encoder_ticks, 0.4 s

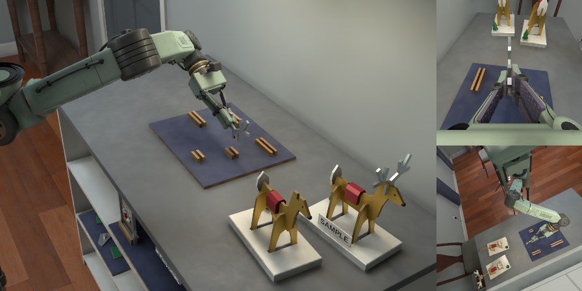R joints 36 119 -109 99 -101 108 134, 769 -109 940, 14 -81 -57, -99 -17 0, 5. Torso joints 616. Base. Camera 165 -1212 1677, 39 74 -55, 89 -46 1
2462,3401,804,3180,894,3278,3574,5,616,0,0,2048

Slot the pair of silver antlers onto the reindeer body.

2726,3392,1008,3336,756,3223,3353,0,615,0,0,2048
